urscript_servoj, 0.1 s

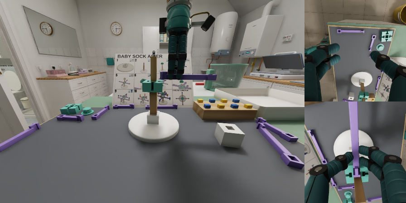R joints 102 41 -67 81 98 -100 -109, 498 -64 185, -7 0 -100, -99 14 7, 6, tips 0 -11 145, 12 12 146, -12 12 146. L joints 120 90 -86 94 -67 103 30, 434 381 309, 0 0 -100, 100 0 0, 55, tips 0 37 145, 12 -36 147, -12 -36 147. Torso joints 469. Base. Head 0 20. Camera 201 0 210, 94 0 -34, 0 -100 0
servoj([1.7746, 0.7093, -1.1609, 1.4190, 1.7184, -1.7483, -1.8963]) # right
rq_move(243) # right
set_thumb([0.000, -0.011, 0.145]) # right
set_index([0.012, 0.012, 0.146]) # right
set_middle([-0.012, 0.012, 0.146]) # right
servoj([2.0888, 1.5789, -1.4976, 1.6435, -1.1760, 1.8034, 0.5282]) # left
rq_move(144) # left
set_thumb([0.000, 0.037, 0.145]) # left
set_index([0.012, -0.036, 0.147]) # left
set_middle([-0.012, -0.036, 0.147]) # left
set_torso([0.469])
set_base([0.000, 0.000, 0.0000])
set_head([-0.0001, 0.3515])

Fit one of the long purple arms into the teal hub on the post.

servoj([1.7742, 0.7110, -1.1610, 1.4360, 1.7095, -1.7402, -1.8830]) # right
rq_move(255) # right
set_thumb([0.000, 0.011, 0.133]) # right
set_index([0.012, -0.005, 0.139]) # right
set_middle([-0.012, -0.007, 0.138]) # right
rq_move(142) # left
set_thumb([0.000, 0.038, 0.145]) # left
set_base([0.000, 0.000, -0.0001])
